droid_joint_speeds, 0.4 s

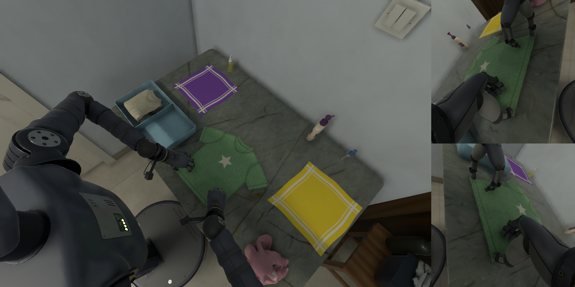R joints 49 51 -95 126 19 -48 47, 357 -88 16, 1 0 -100, 68 73 1, 41, tips 15 18 124, 21 75 125, 4 75 125, -12 76 122, -28 78 109. L joints 36 57 -83 129 18 -49 44, 347 121 16, 0 -1 -100, -73 68 -1, 41, tips 15 -19 124, 21 -75 125, 3 -76 125, -12 -76 122, -27 -78 109. Torso joints 692. Base. Camera 290 -210 876, 27 35 -90, 76 -65 -2

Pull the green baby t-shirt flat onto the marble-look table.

[0.00, 0.00, 0.00, 0.00, 0.01, 0.00, 0.00, 0.68, 0.001, 0.017, -0.001, 0.000, -0.012, -0.001, 0.000, -0.015, 0.001, 0.000, -0.012, 0.000, 0.000, -0.012, 0.000, 0.00, 0.00, 0.00, 0.00, 0.00, 0.00, 0.00, 0.65, -0.001, -0.008, 0.003, 0.001, 0.015, -0.001, 0.001, 0.016, 0.000, 0.000, 0.012, 0.000, 0.000, 0.012, 0.000, 0.000, 0.000, 0.000, 0.000]
